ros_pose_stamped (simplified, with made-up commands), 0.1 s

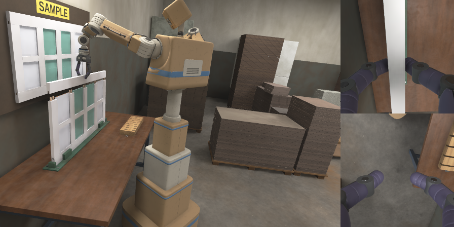R 285 -270 1145, -1 0 -100, 70 71 0, 32, tips 0 -25 146, 0 24 147. L 469 418 1186, 0 1 -100, -78 -62 0, 11, tips 0 14 145, 0 -14 146. Base. Camera -926 1109 1453, 62 -72 -30, -73 -67 11
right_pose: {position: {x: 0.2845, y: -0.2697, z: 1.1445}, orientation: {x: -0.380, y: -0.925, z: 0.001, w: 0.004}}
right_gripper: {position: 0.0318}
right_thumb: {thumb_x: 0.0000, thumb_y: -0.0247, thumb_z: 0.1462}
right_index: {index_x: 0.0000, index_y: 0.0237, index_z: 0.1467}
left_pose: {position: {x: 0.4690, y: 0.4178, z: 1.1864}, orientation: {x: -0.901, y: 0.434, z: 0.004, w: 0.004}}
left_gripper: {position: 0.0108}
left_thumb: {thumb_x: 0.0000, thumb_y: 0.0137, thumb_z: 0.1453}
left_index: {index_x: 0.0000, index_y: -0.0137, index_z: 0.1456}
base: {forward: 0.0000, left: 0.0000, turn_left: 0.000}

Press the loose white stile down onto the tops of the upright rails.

right_pose: {position: {x: 0.2843, y: -0.2696, z: 1.1447}, orientation: {x: -0.380, y: -0.925, z: 0.001, w: 0.004}}
right_thumb: {thumb_x: 0.0000, thumb_y: -0.0238, thumb_z: 0.1455}
right_index: {index_x: 0.0000, index_y: 0.0236, index_z: 0.1464}
left_pose: {position: {x: 0.4688, y: 0.4175, z: 1.1830}, orientation: {x: -0.901, y: 0.434, z: 0.003, w: 0.005}}
left_gripper: {position: 0.0004}
left_thumb: {thumb_x: 0.0000, thumb_y: -0.0166, thumb_z: 0.1281}
left_index: {index_x: 0.0000, index_y: 0.0302, index_z: 0.1126}
base: {forward: 0.0001, left: -0.0001, turn_left: 0.000}
